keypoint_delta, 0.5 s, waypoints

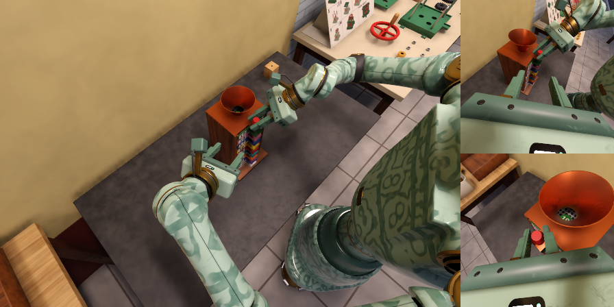R 64 595 422, -75 65 -13, -16 1 99, 24. L -11 507 272, 38 50 78, 90 0 -44, 50. Base. Camera 895, -1 88 47, 100 1 0

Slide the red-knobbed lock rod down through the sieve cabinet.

R500506500504499474495500526 B500500500
